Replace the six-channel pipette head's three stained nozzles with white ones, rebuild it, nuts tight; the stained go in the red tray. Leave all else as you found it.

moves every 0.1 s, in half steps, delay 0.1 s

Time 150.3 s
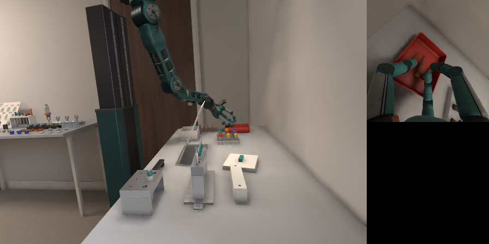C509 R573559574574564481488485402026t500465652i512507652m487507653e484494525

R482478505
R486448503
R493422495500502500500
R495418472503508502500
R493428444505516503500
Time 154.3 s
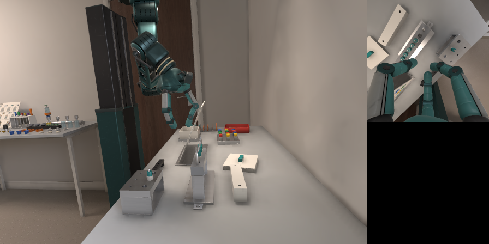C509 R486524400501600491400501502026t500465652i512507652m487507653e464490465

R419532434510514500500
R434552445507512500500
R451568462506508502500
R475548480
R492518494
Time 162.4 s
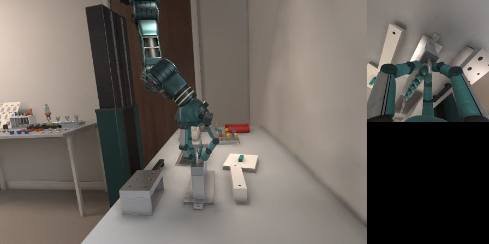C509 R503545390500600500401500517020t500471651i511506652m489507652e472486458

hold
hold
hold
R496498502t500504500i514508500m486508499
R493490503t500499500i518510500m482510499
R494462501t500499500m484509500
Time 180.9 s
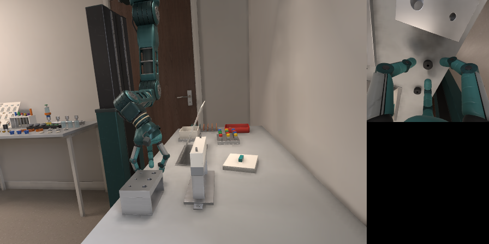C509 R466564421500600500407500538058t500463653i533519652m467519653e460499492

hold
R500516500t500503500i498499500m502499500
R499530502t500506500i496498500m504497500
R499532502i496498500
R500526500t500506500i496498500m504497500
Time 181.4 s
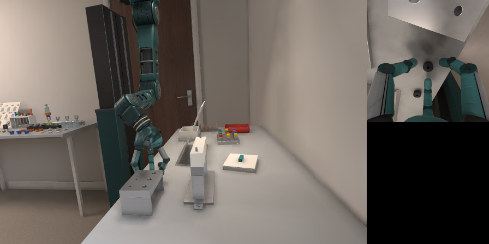C509 R466568421500600500407500538050t500468653i530517652m471517652e460499492

R500514500i496498500m504497500
Ri496498500m504498500
Rt500506498i492496498m508496498
Rt500515495i483490493m517490493
Rt500502500i499499500m501499500
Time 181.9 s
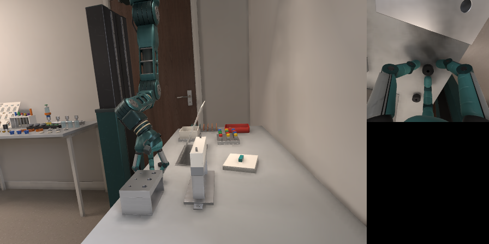C509 R466570421500600500407500538029t500477651i520512650m481511650e460499491

R500500500500498500500t500501502i499499502m501499502
Rt500497501i503502502m497502502
R500500500500498500500t500506498i493496497m507496497
Rt500501501i500500501m501500501
Rt500502501i499499501m501499501
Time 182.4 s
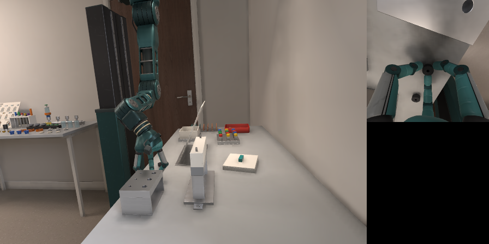C509 R466570421500600500407500537022t500480651i517510650m484510651e460499491

R500500500500502500500t500499500m500500501
Rt500507497i491495496m509495496
Rt500512495i485491492m515491492
Rt500498501i501500501m499501501
Rt500502499i496497498m505497498
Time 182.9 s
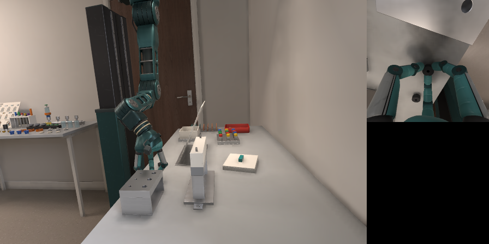C509 R466570421500600500407500537020t500482651i516509651m485509651e460499491

Rt500507497i489494495m511494495
R500496500t500511495i485492492m515491492
R500492500m514492492
R500486500
R501478498
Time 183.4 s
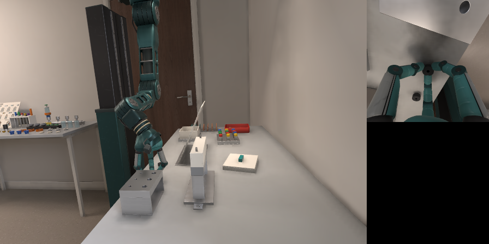C509 R466569421500600500407500537019t500482651i515509651m485509651e460499492

R507452493500494500500
R516428484500486500500
R529428469500476500500
R538440458500468500500
R543448452500462500500
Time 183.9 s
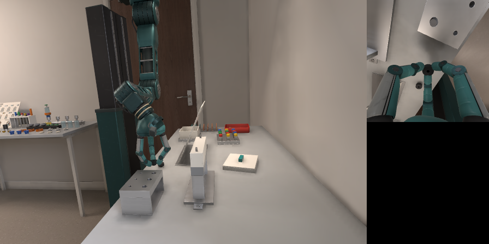C509 R471553415500600500402500522019t500482651i515509651m485509651e461498485

R544450450501462498500
R546450451501462498500
R545448453500462500500
R546450454500462500500
R549454454500462500500
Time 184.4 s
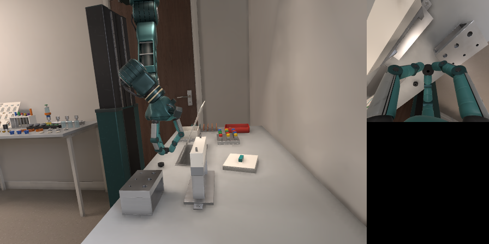C509 R483539402500600500401500486019t500482651i515509651m485509651e464490465

R552458453501462498500
R555460453501464498500
R555462453500464500500
R555468455500462500500
R552486460500466500500
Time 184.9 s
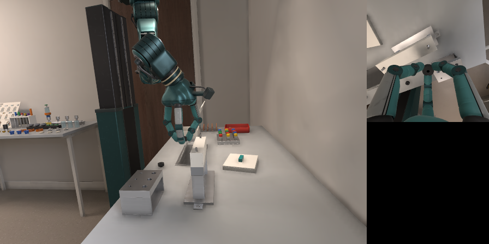C509 R498529390500600500412500452018t500482651i515509651m485509651e472476446

R543502466498472499500
R524512480498484499500
R507514493
R499510502500500500500
hold
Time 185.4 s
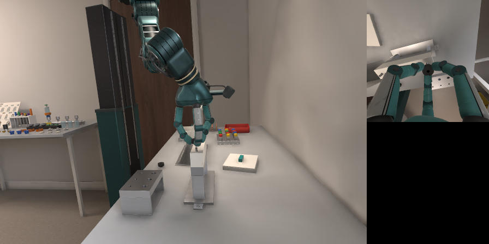C509 R504531385500600500419500441018t500482651i515509651m485509651e476468439

hold
hold
R502504501
R502508501
R502514501
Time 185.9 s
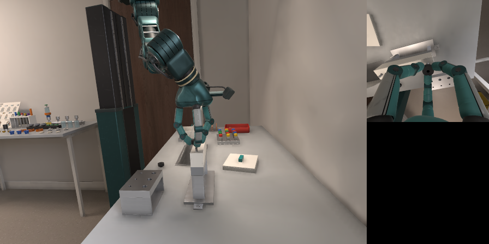C509 R504532385500600500419500441018t500482651i515509651m485509651e476468439

R500516500
R500512500
hold
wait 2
R501500498
R501502498500508500500
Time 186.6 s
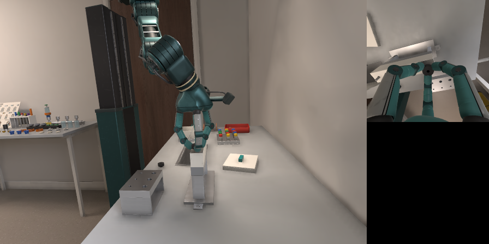C509 R504535385500600500419500441018t500482651i515509651m485509651e476468439

R499502497500546500500
R499502497500586500500i488493493
R498502499499606502500
R500502500499612502500
R500502500498612499500
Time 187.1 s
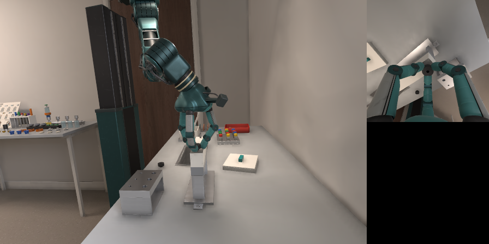C509 R504535385499600500400499500018t500482651i515509651m485509651e473481451

R500502500498612499500
R500502500500612500500
R500502500500604500500
R500498500497564501500
R500492500497524501500
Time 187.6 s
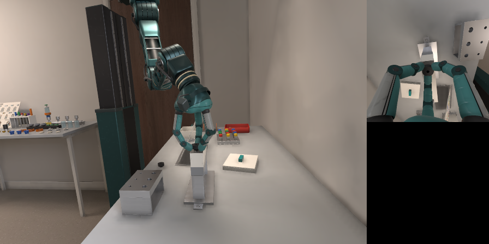C509 R504535385500600501444500583018t500482651i515509651m485509651e475488462

hold
R500494500500500500500
hold
hold
Rt500505498i494497497m507495496
R500496500t500501500i499500500m501500500
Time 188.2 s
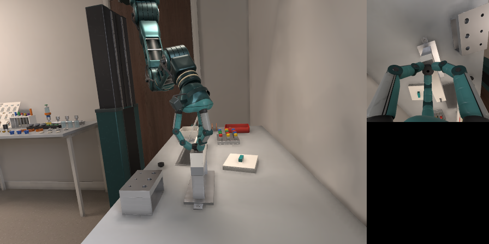C509 R504535385500600500447500585019t500482651i516509651m485509651e475488463

Rt500499500i501500500m499500500
Rt500498500i501501500m499501500
Rt500498499i501501499m499501499
R501502503t500497499i502501499m498501499
R501504516t500491500i508504500m492505500
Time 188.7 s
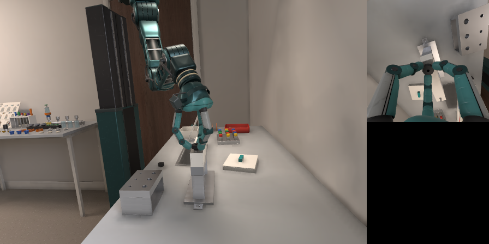C509 R504534385500600500447500585024t500479651i518510651m482510651e475488462

R500504529t500491501i508505501m491505501
R486502517t500493501i507504501
R470502498t500496501i504502501
R461502500
R461502514t500501500
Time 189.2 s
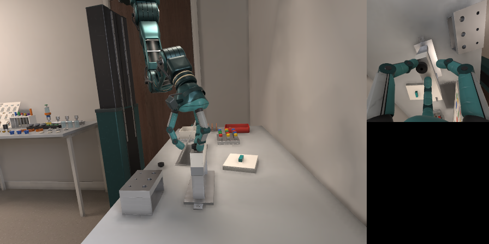C509 R500534388500600499447501585046t500466653i526515652m474515652e473490466

R471502531
R486500541t500504499
R511500544t500506499
R537500535
R549502510
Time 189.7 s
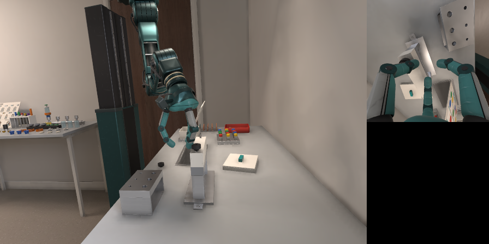C509 R498534396500600499448501585042t500473651i526515652m474515652e471493473

R542504481
R523502463t500497501
R505500457t500493502
R485500463t500492502
R466500472t500493502
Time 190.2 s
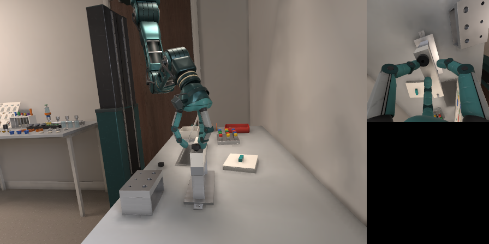C509 R504535390500600500447500585045t500468653i526515652m474515652e474490466

R460500492
R462500513
R474500531t500502499
R492500540t500503499
R514500539t500505498
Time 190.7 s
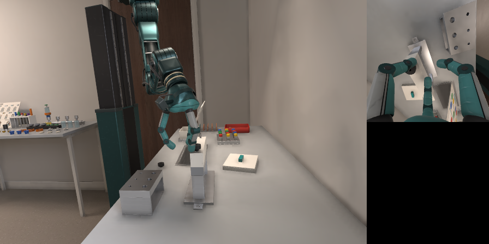C509 R495535392500600499448501585048t500464653i526515652m474515652e471492470

R536500532t500506499
R549500510
R546502486
R529502464t500495501
R509502455t500493502
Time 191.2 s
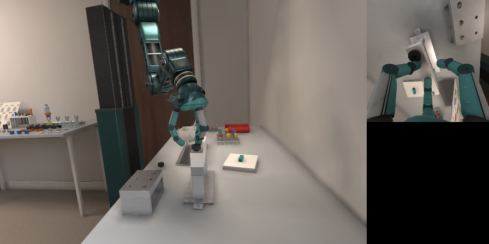C509 R504535394500600500447500585041t500475651i526515652m474515652e474492470

R485500458t500491502
R466498469t500493502
R458498490t500497501
R464498509t500500501
R481500514t500502499
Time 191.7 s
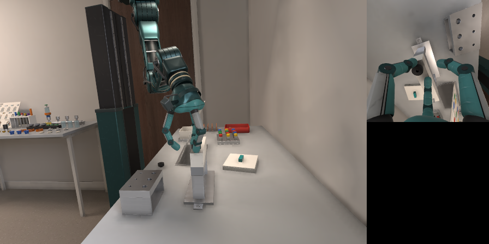C509 R497535389500600500447500585047t500465654i526515652m474515652e472491467

Rt500503499
Rt500504498
Rt500505498
R501498506t500505498
R497498522t500505499
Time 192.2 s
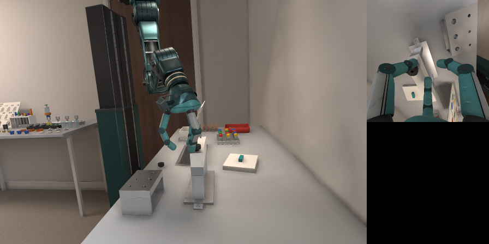C509 R496535389500600500448500585046t500467652i526515652m474515652e471491467

R497498537
R515500542t500505499
R534500531t500502500
R544500506
R538502480t500498501
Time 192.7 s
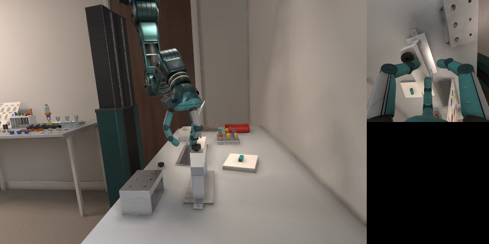C509 R501534396500600500447500585042t500473651i526515652m474515652e472493472

R521502463t500496501
R505500457t500493502
R485498463t500492502
R464498471t500493502
R458500490
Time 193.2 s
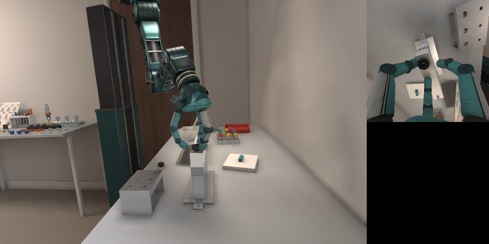C509 R501535388500600500447500585047t500466653i526515652m474515652e474490466

R460500512
R474500531t500502499
R492500540t500503499
R514500539t500505499
R536500532t500506499
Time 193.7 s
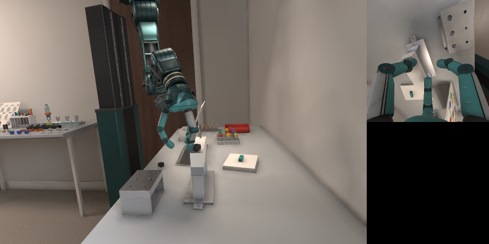C509 R495535394500600499448500586045t500469652i526515652m474515652e471493472

R548500508
R545502485
R529502464t500495501
R509502455t500493502
R485500458t500491502
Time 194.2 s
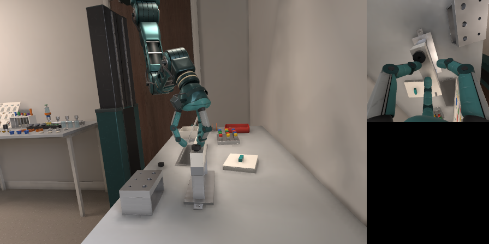C509 R505535392500600500447500585042t500473651i526515652m474515652e474491468

R466498469t500492502
R458500490t500497501
R462498513
R476498532t500502499
R493500539t500503499
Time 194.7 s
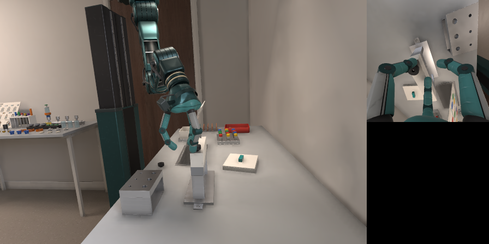C509 R495534391500600499447501585049t500463654i526515652m474515652e471492469

R516502537t500506498
R537500530t500506499
R548500508t500502500
R545502485t500498501
R528502466t500495502
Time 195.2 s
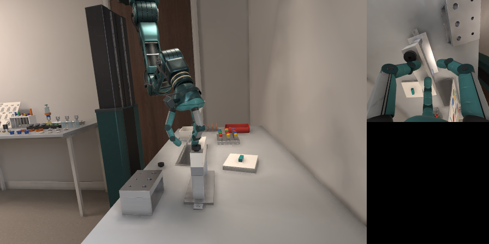C509 R502535396500600500447500585041t500475651i526515652m474515652e473492471

R510500454t500493502
R500500447t500491503
R496500449t500492502
R496500471t500497501
R498498492t500501499
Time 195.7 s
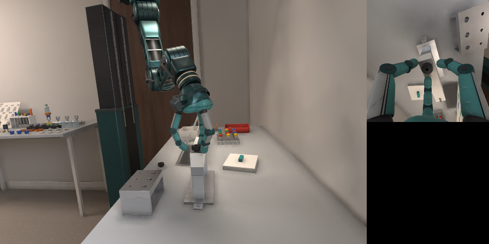C509 R504535385500600500447500585046t500466653i526515652m474515652e475488462

R503498502
R505498503t500502499
Rt500501500
hold
hold
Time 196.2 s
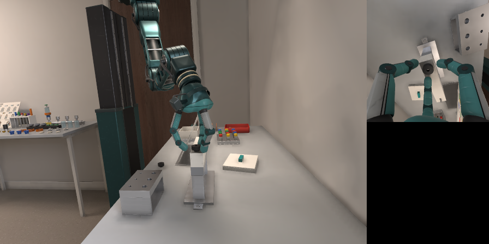C509 R504535385500600500447500585045t500469652i526515652m474515652e475488462

R498500499
R500500500
hold
hold
hold
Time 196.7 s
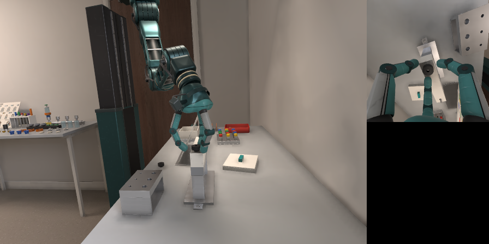C509 R504535385500600500447500585045t500469652i526515652m474515652e475488462

R501500516
R500498529
R486498517
R470500498
R462500498
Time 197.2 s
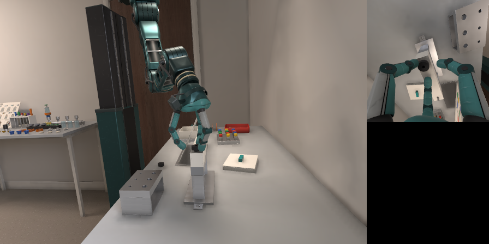C509 R501534388500600499447501585046t500467653i526515652m473515652e474490465

R465502512
R475500529t500503499
R488500543t500504499
R512500542t500504499
R536500532
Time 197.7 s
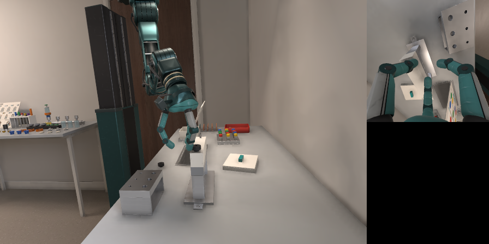C509 R496535394500600500448500585044t500470652i526515652m473515652e471493472

R544500506
R541502480t500498501
R525500464t500496501
R509500455t500492502
R499500448t500489503
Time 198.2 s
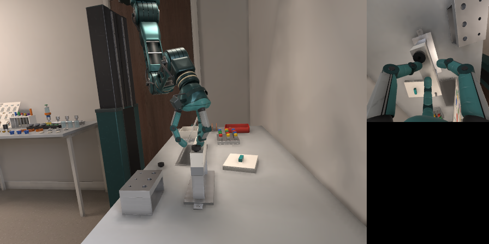C509 R505535392500600501447500585040t500475650i526515652m473515652e474491468

R495500448499494502500t500490503
R496500468500456500500
R498498489500414500500t500501500
R502498501498394499500
R503498502498390499500t500503499
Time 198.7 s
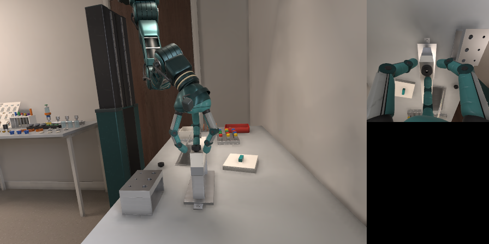C509 R504535385499600500412499547046t500467653i526515652m473515652e473485457

R501500498500388500500
R501500496501388498500t500501500
R499500497501390498500
R500498500501398498500
R502498501500440500500
